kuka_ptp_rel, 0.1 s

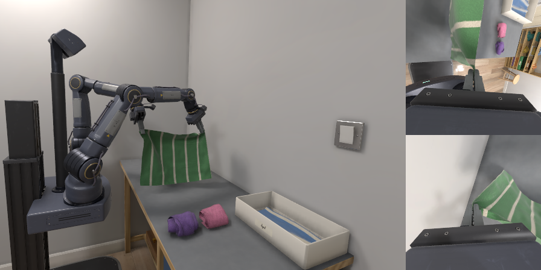R joints -32 40 -21 54 -7 62 82, 658 -70 1069, 50 13 -85, -78 -37 -51, 2. L joints 89 -13 124 102 20 61 27, 330 -57 1064, 8 -52 -85, -4 -85 52, 2. Torso joints 410. Base. Camera 65 -1225 1231, 46 88 -14, 89 -46 4

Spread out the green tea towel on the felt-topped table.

R: PTP_REL {A1 -0.02, A2 0.00, A3 0.01, A4 0.14, A5 -0.10, A6 -0.05, A7 -0.21}
R: GRIP(0.0)
L: GRIP(0.0)
